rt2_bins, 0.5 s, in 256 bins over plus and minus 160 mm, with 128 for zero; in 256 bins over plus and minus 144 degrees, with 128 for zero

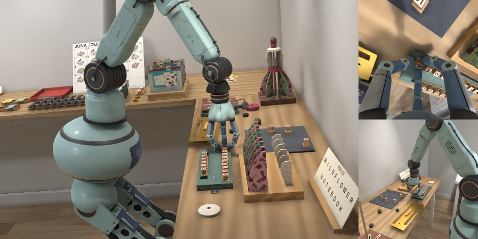R 393 -158 41, 0 0 -100, 6 -100 0, 25, tips 0 -20 147, 18 10 147, -18 10 147. Base. Camera 525 -1549 604, -18 93 -31, 98 16 -11

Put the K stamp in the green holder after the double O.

0 129 129 139 128 128 128 214 128 128 128 128 128 128 128 128 129 128 128 128
